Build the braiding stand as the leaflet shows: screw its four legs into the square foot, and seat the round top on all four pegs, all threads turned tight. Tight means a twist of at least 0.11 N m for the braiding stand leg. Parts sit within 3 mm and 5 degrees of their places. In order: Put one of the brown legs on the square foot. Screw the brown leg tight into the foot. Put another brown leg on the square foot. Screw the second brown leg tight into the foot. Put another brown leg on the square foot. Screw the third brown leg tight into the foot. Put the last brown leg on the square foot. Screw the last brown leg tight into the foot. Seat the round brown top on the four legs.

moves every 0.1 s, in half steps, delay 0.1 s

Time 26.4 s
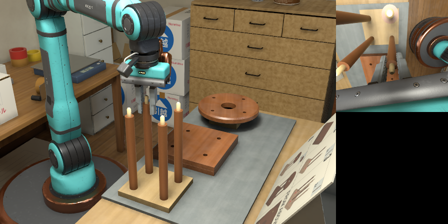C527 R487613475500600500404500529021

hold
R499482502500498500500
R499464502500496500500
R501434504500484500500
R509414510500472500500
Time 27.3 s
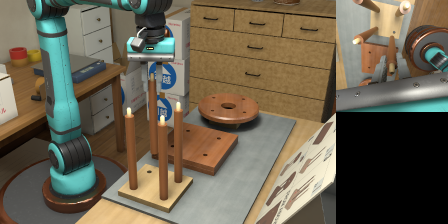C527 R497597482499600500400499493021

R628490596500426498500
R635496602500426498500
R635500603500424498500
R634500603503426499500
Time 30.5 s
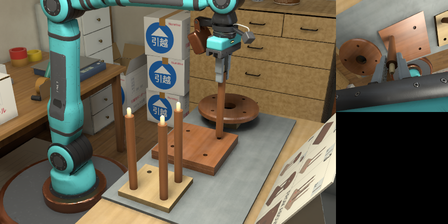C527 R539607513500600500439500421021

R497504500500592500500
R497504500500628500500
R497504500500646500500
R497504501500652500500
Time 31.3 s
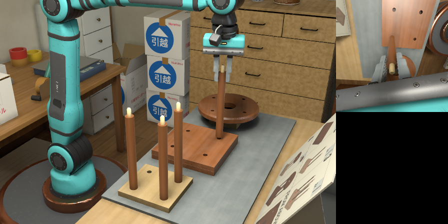C527 R539607513500600500407500538021

R497504499500654500500
R497504500500656500500
R497504500500656500500
R497504501499656502500
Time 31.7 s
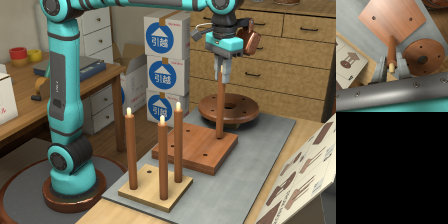C527 R539607513501600500466500594021

R498504500500654502500
R498504500500654502500
R498504500500654500500
R498504501500656500500
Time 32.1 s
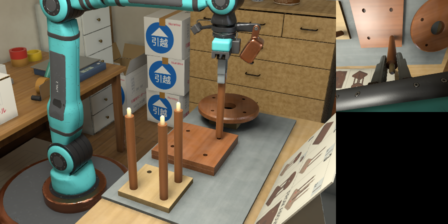C527 R539607513500600500547500588021

R497504499500656500500
R497504500500656500500
R497504501500654500500
R498504499500654500500
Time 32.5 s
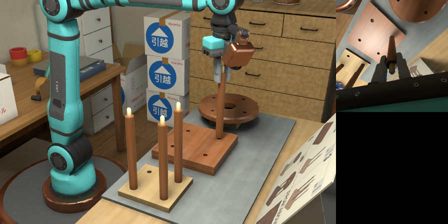C527 R539607513500600500597500524021

R498504500502654500500
R498504500500656500500
R498504499500656500500
R497504499500656500500
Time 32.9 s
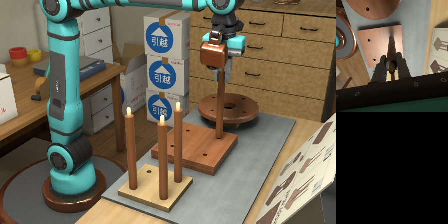C527 R539607513500600500583500444021

R497504500500654500500
R497504500500654500500
R497504501500646500500
R496504499500608500500
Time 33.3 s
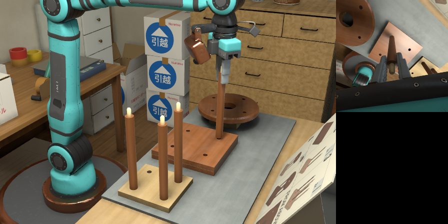C527 R539607513500600500514500401021

R496504500500564500500
hold
hold
hold
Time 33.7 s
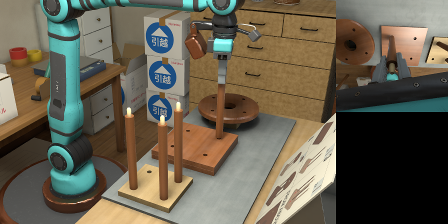C527 R539607513500600500477500403021

hold
R496504501500500500510
R496504501500500500509
hold
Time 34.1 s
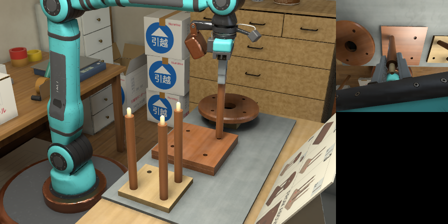C527 R539608513500600500476500403031

hold
R498496500500492500500
R498496500500454500500
R498496500500410500500
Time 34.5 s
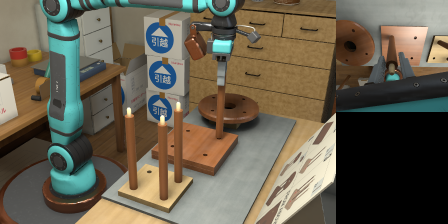C527 R539608513500600500479500402030

R498498500500374500500
R498498500500356500500
R498498500500350500500
R497496501500346500500
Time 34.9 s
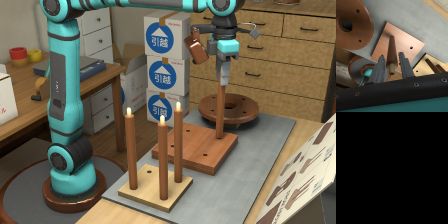C527 R539608513499600500542500409030

R499496502501346498500
R499496501501346499500
R498498501500348500500
R498498501499348498500
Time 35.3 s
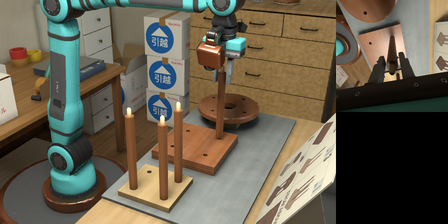C527 R539608513500600500596500471030

R498496500500346498500
R496496500500346498500
R496496499500346500500
R497498501500346500500
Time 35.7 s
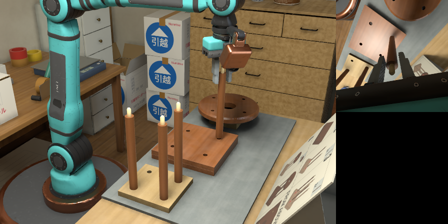C527 R539608513500600500586500551030

R497498500500346500500
R498498501500348500500
R498496501500348500500
R498496501500348500500
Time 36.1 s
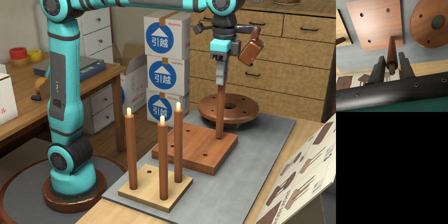C527 R539608513500600500519500598030

R498496500502346500500
R498496500502346500500
R498498499500346500500
R497498501501346498500
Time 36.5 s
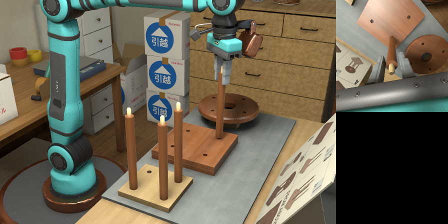C527 R539608513500600500440500580030

R497498500501346499500
R496496501500348500500
R498496501500348500500
R498496500500348500500
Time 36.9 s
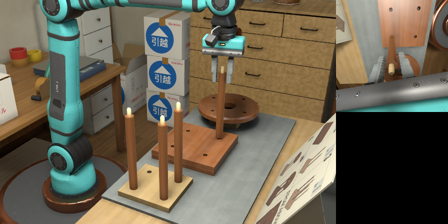C527 R539608513500600500400500509030

R498498500500346500500
R498498500500354500500
R497498501500392500500
hold
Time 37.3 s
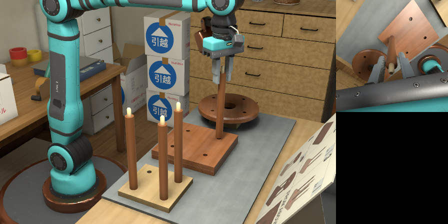C527 R539608513500600500430501429030

hold
R498496501498492501470
hold
hold
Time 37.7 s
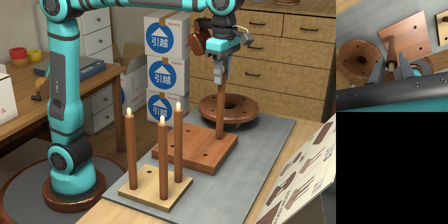C527 R539607513500600500438500421021

R497498500
R497498500500508500500
R497498500500546500500
R497498500500592500500
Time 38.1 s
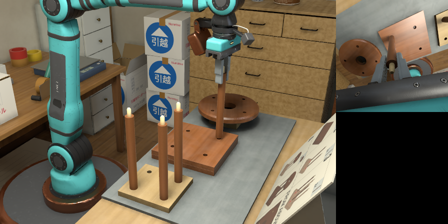C527 R539607513500600500436500423021

R497498500500628500500
R497498500500644500500
R497498501500650500500
R498498499500652500500
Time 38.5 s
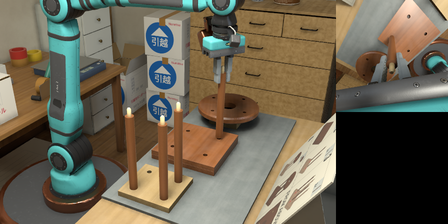C527 R539608513500600500402500478021

R496498500500654500500
R496498500500654500500
R496498499500654500500
R496498500500652500500
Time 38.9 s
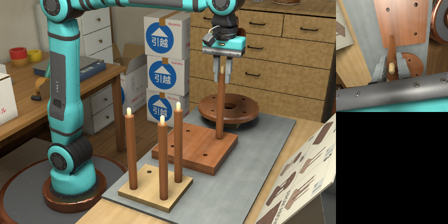C527 R539608513500600500425500566021

R497498500500654500500
R496498499500654500500
R496498500500654500500
R496498501500654500500
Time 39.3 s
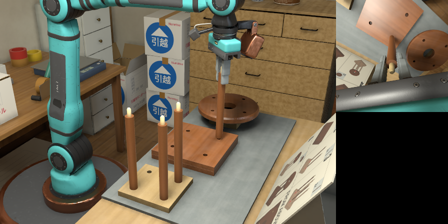C527 R539608513500600500488500599021

R496498500500654500500
R496498501500654500500
R496498502500652500500
R496498501500652500500
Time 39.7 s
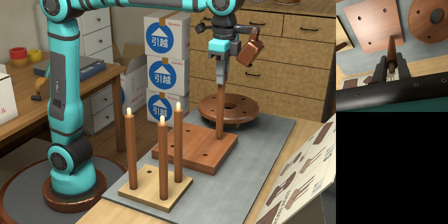C527 R539608513500600500566500575021

R496498502500654500500
R496498502500654500500
R497498501500654500500
R496498502500654500500
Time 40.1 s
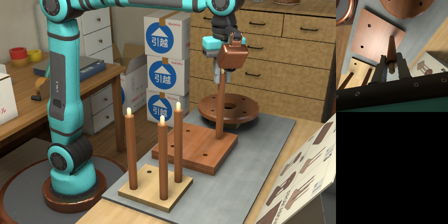C527 R539608513500600500600500502021

R496498500500654500500
R496498501500654500500
R498498501500652500500
R498498501500652500500
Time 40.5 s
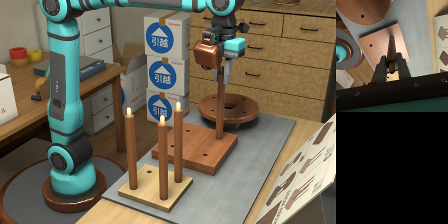C527 R539608513500600500568500427021

R497498500500654500500
R497498501500646500500
R498498500500608500500
R498498500500562500500
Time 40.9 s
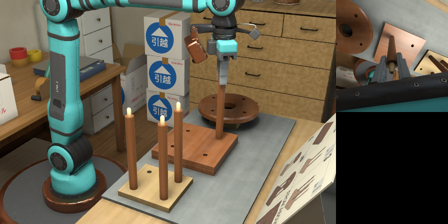C527 R539608513500600500494500400021

hold
hold
hold
hold
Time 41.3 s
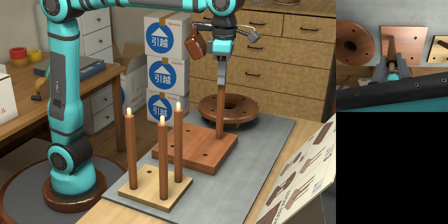C527 R539608513500600500476500403021

R498498500500500500510
R498498500500500500509
hold
hold
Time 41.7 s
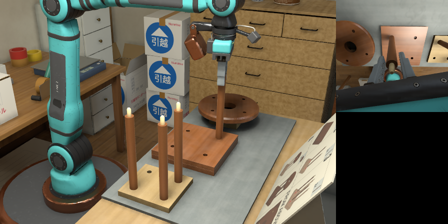C527 R539608513500600500476500403030

R498498500500492500500
R498498500500454500500
R498498500500408500500
R498496500500374500500
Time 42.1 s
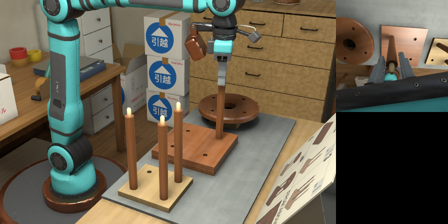C527 R539608513499600500495500400030

R498496500500356500500
R498496500500350498500
R497498501501346498500
R499498502500346500500
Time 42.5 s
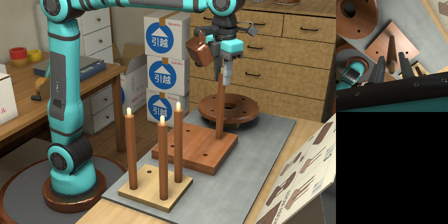C527 R539608513500600500568500426030

R499498501500346500500
R498498501500346500500
R498498501499346498500
R498498500500346498500
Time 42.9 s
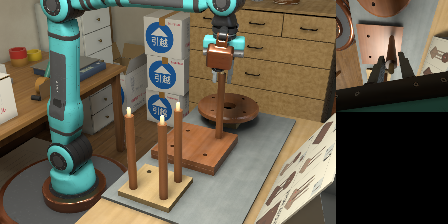C527 R539608513499600500600501501030

R498496502500348498500
R498498502500348500500
R497498501500348500500
R497498500500346500500
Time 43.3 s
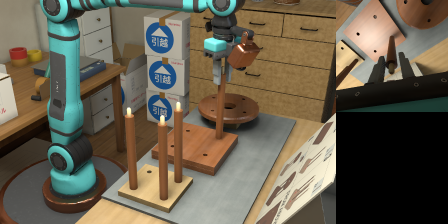C527 R539608513500600500566500575030

R497498500500346500500
R498496501500346500500
R498496501500346500500
R496498500502346500500
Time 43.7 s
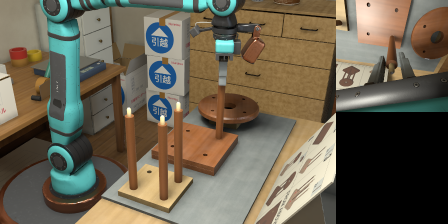C527 R539608513500600499478500598030

R496498500502346500500
R496498501502346501500
R497498501500348500500
R499498501500348500500
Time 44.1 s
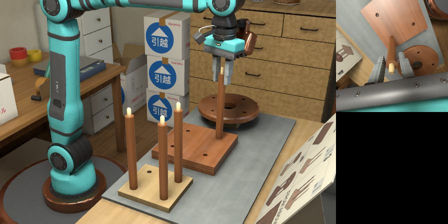C527 R539608513500600500418500558030

R498498501500348500500
R498498501500346500500
R498498500500346500500
R498496500500346500500
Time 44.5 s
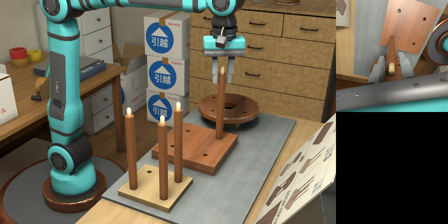C527 R539608513500600500402500478030

R498498500500354500500
R498498499500392500500
hold
hold
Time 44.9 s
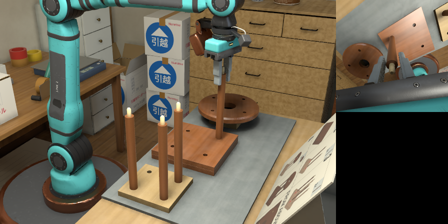C527 R539608513500600500435500424030

R498496501500492500470
hold
hold
hold
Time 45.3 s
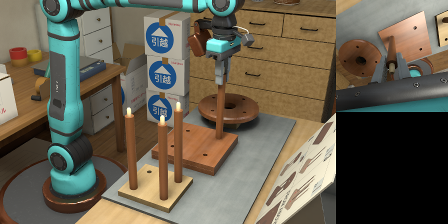C527 R539608513500600500438500421021

R496498501500508500500
R497498500500546500500
R497498500500592500500
R497498500501628501500
R497498500500644500500
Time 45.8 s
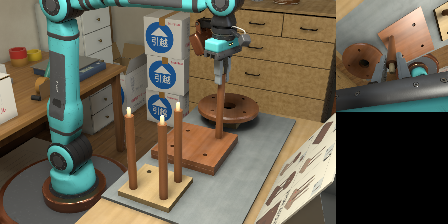C527 R539608513500600500414500450021

R497498501500650500500
R497498501500652500500
R498498502500654500500
R498498500500654500500
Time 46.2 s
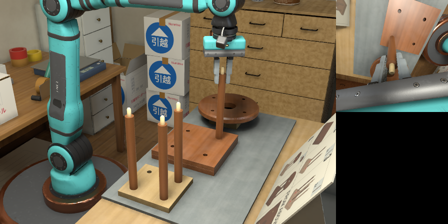C527 R539608513500600500402500519021

R498498501500654500500
R498498501500654500500
R498498501500654500500
R497498500500652500500
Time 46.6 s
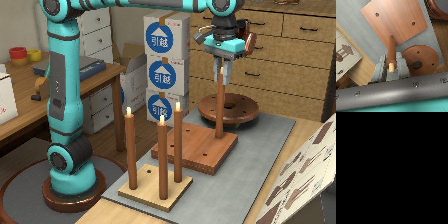C527 R539608513500600500449500586021

R497498501500652500500
R498498502500654500500
R498498502500654500500
R498498500500654500500
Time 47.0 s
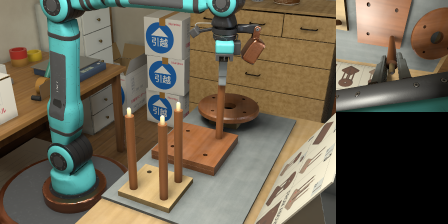C527 R539609513500600500529500596021

R498498501500654500500
R498498501500654500500
R497498500500654500500
R497498501500654500500
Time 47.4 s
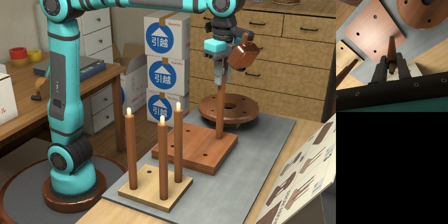C527 R539609513500600500591500542021

R497498501500654500500
R498498502500652500500
R498498500500652500500
R498498501500654500500
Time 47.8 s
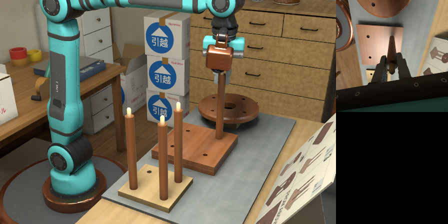C527 R539609513500600500592500461021

R498498501500654500500
R497498500500654500500
R497498500500654500500
R497498501500646500500
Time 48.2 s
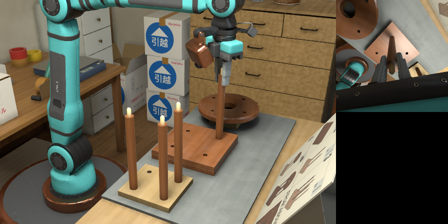C527 R539609513500600500522500403021

R498498502500608500500
hold
hold
hold
